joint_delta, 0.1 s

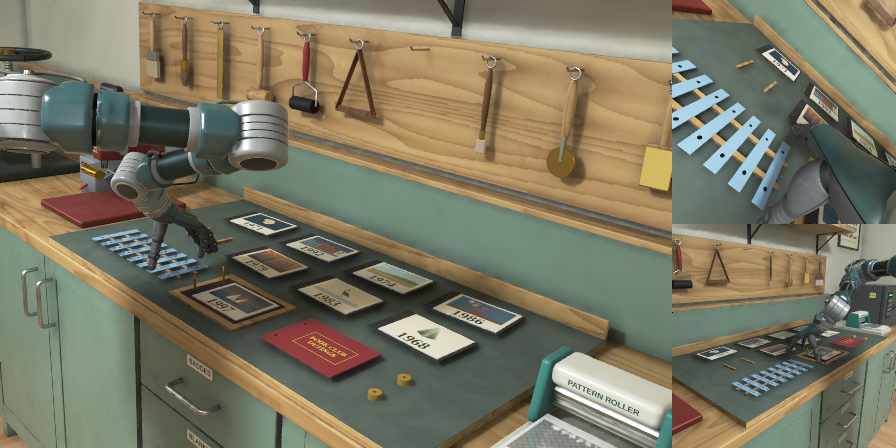R joints 72 79 -104 129 28 -78 110, 410 -330 62, 2 0 -100, 72 -69 1, 96, tips 16 -12 123, 24 125 114, 4 127 121, -15 127 113, -28 76 109. Torso joints 711. Base. Camera -1007 -529 612, 95 -9 -31, -7 -100 6

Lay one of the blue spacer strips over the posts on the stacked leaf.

R504480477476491506516500t500501500i500502498m500499501r500500500l500500500 T501 B500500500
